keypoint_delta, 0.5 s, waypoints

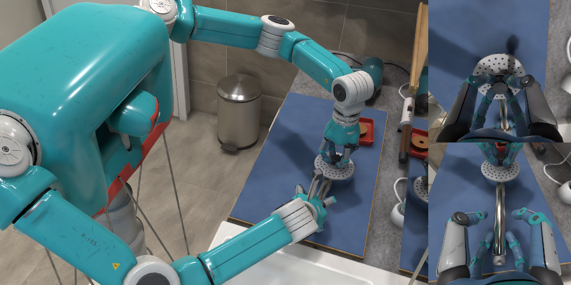R 217 783 659, 36 64 68, 41 55 -73, 46, tips 0 -36 123, 35 0 123, 0 24 125, -24 0 125. L 297 759 802, 0 100 0, 98 0 18, 21, tips 0 17 123, 17 0 123, 0 -17 123, -17 0 124. Base. Camera 832, -1 66 75, 100 2 0

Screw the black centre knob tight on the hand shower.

R500500500506508490494492512t500500500i500500501m500492497r508500497 L500500500474500469526500528t500476485i468500478m500529480r533500477
